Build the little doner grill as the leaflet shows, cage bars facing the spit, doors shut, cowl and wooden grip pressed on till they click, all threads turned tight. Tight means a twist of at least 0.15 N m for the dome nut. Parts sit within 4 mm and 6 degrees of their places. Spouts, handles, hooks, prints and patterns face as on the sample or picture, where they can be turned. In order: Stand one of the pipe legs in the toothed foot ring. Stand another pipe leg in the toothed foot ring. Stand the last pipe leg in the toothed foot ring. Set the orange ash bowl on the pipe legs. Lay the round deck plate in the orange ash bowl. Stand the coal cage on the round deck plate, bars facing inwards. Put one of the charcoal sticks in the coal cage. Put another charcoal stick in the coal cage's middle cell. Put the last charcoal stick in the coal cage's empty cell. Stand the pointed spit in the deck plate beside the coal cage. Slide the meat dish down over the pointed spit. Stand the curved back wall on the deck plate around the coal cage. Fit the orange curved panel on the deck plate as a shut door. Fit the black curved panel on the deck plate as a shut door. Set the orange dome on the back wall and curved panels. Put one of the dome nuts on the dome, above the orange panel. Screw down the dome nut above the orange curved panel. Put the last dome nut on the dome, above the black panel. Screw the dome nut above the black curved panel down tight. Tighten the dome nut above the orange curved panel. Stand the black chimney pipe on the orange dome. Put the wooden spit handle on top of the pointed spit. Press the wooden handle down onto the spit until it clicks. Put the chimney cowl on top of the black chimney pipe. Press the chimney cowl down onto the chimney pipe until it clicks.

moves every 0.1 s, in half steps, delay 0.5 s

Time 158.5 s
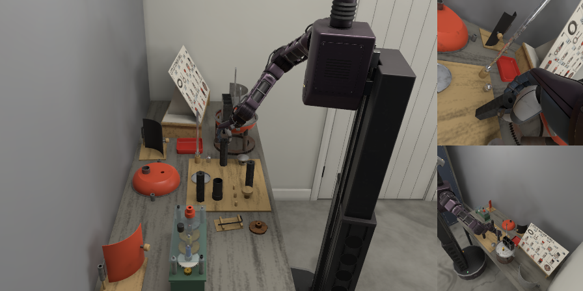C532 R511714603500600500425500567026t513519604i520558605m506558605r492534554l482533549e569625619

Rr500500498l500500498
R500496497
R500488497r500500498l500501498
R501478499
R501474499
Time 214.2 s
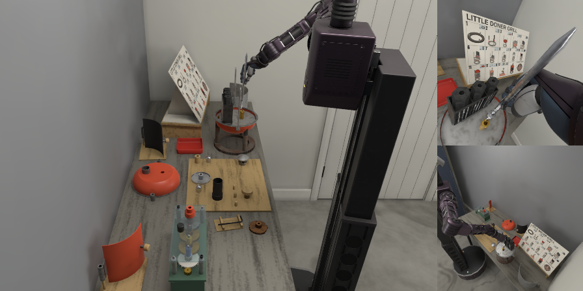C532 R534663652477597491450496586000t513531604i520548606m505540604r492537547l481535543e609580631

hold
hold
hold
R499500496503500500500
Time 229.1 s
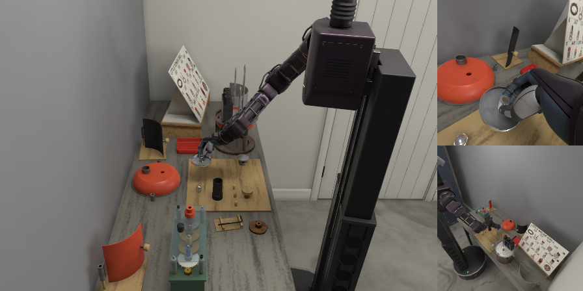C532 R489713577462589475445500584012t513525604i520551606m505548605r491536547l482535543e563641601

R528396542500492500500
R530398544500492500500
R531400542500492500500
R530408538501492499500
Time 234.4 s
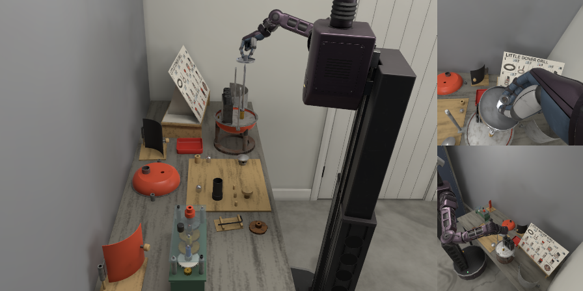C532 R533633652482591462411502546012t514525605i520550605m506547605r491536547l482535543e618606625

hold
R500500497506500500500
R500500497
R500502497504502501500t501511497
R499502499503502500500
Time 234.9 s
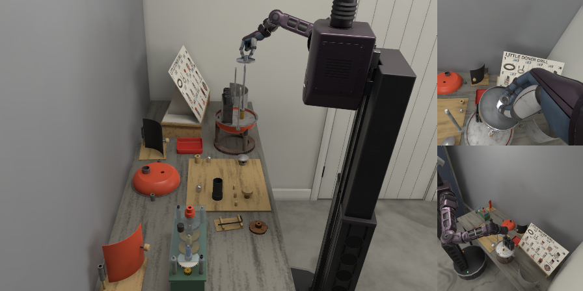C532 R533633652482591462411502546012t514525605i520550605m506547605r491536547l482535543e618606625

R499504499503500500500
R497506497503500500500
R497508497
R500508497
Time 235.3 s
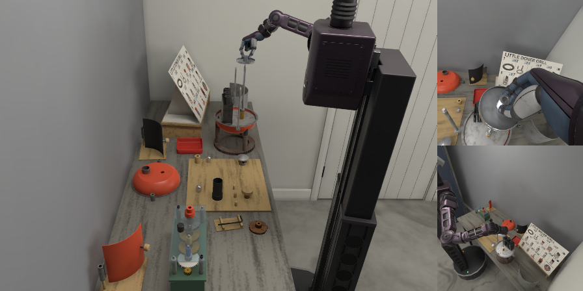C532 R533634652482592465411500546012t514525605i520550605m506547605r491536547l482535543e619606625

R500508497
R500510497e503496500
R500510497
R500510497
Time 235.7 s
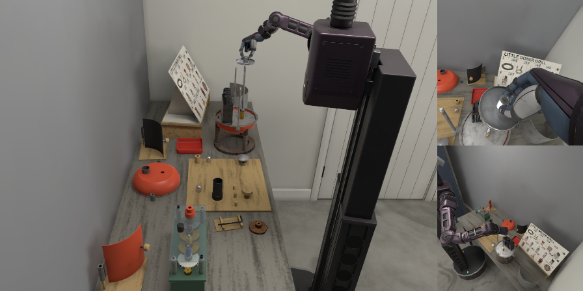C532 R533635653481593467412499547012t513525604i520550605m506548605r491536547l482535543e619607624

R499510499
R497510497
R497510497
R500508497
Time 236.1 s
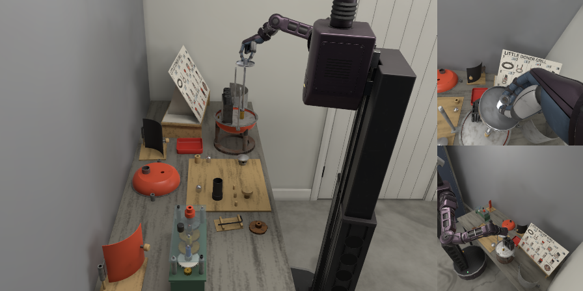C532 R533637653481593467412499547012t513525604i520550605m506548605r491536547l482535543e620607624

hold
R500500497
hold
hold
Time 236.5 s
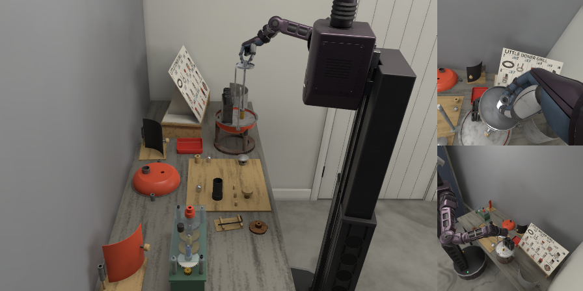C532 R533640653481593467412499547012t513525604i520550605m506548605r491536547l482535543e620607624

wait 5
R499514496
R499530496
R499546499
R499552499
R499556496501500499500
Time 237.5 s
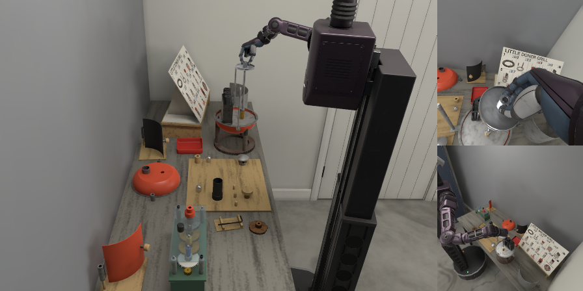C532 R533641653481593467412499547012t513525604i520550605m506548605r491536547l482535543e620607624

R499556496
R499556496e494512497
R500556497e493512499
R500556497
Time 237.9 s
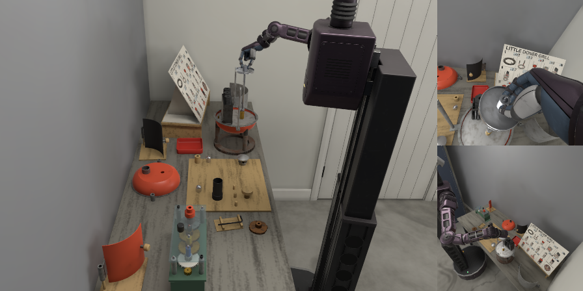C532 R533646652481593467412499547012t513525604i520550605m506548605r491536547l482535543e620609623

R500556497
R499556496503500500500
R499556496
R500556497
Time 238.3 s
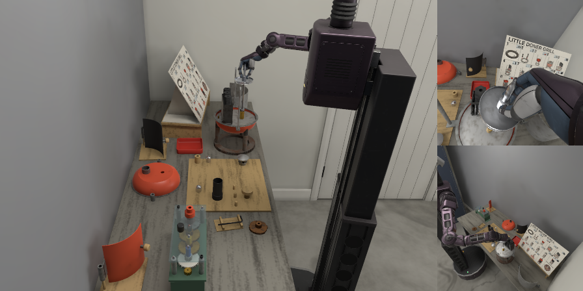C532 R533658652482593467412499547012t513525604i520550605m506548605r491536547l482535543e619612623

R500556497
R499554499
R500552497t503511498m499497499
R500542497
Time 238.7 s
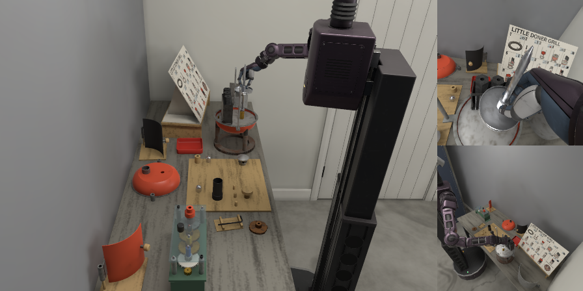C532 R533670652482593468412499547012t513525604i520550605m506548605r491536547l482535543e617616622

R500532497
R500524497
R500518497
R497508497
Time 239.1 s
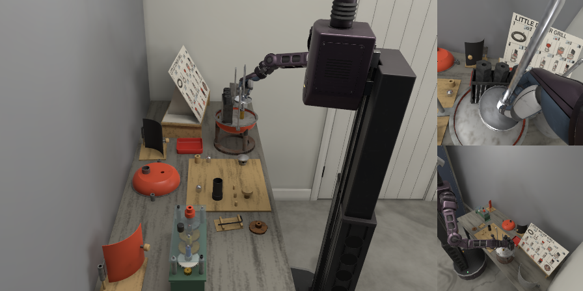C532 R533682652482593468412499547012t513525604i520550605m506548605r491536547l482535543e614622619

hold
hold
R500498497
hold
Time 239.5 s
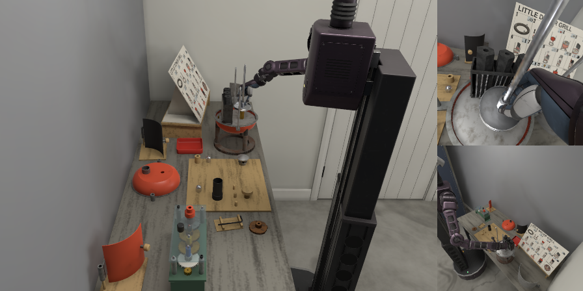C532 R533689652482593468412499547012t513524605i520550605m505547605r491536547l482535543e611627617

Rt501506499i499496499m500499500
Rt499500500i500499500m500499500
Rt500498500i500502500m500502500
Rt500496500i500504500m500505500
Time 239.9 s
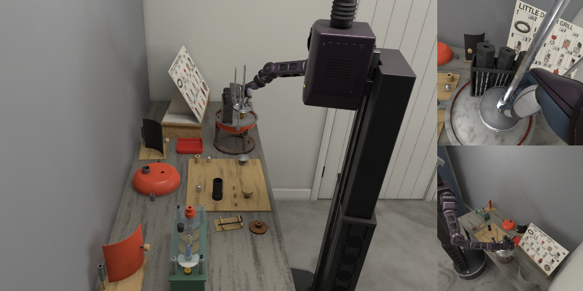C532 R533691652482593468412499547012t513524605i520550605m505547605r491536547l482535543e610628617

Rt500491499i500510499m500514499r500500501l500500501
R500500500i500510500m500514500r500499504l500500503
Rt500496499r500499503l500499503
Rr500499505l501497503
Rt500501500l501498503
Rr500499504
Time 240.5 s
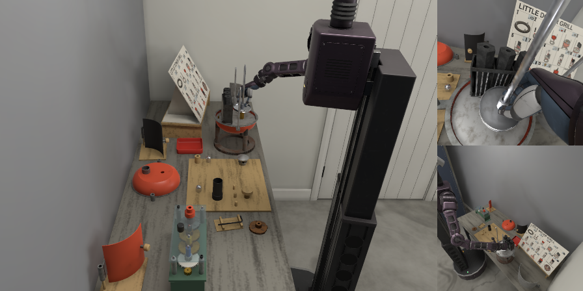C532 R533691652482593468412499547016t513522605i520553605m505549605r491536547l482535543e610628617

Rr500500502l500500502
hold
R503496503r500500501l500500501
R506496511
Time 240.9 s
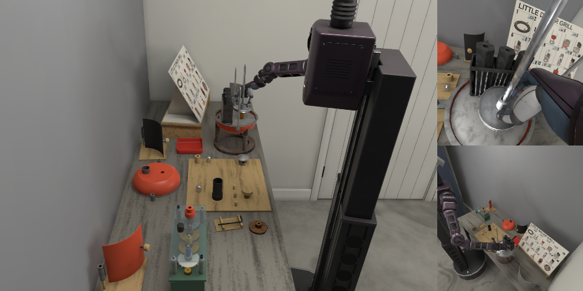C532 R533691653482593468412499547035t513515604i520562605m505563605r491535551l482534546e610628617

R511494520
R514494525
R516492527
R511494523
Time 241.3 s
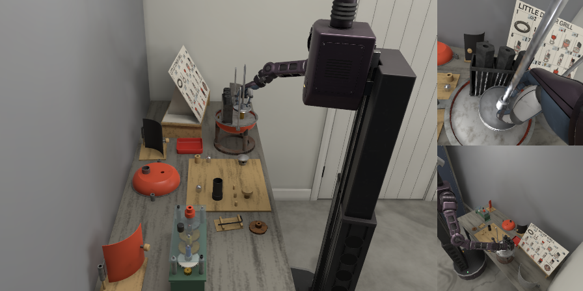C532 R533691653482593468412499547034t513516604i520562605m505563605r491534555l482533549e610628617

R507496513
hold
hold
hold
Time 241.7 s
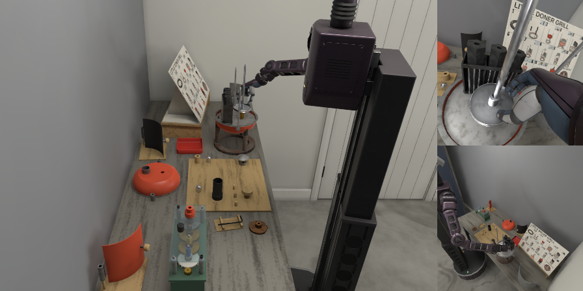C532 R535690657482593468412499547034t513516605i520562605m505563605r491534556l482533550e609628617

Rt500499500i500502500
Rt499494501i499508501m500504500r500499504l501500501
Rt499485501i499517501m500513501r500500520l501498512
Rt500478499i498521499m499521500r498520541l499508532
Rt500480498i498517498m499521500r497548541l495536539
Rm499514499r498549524l493552523
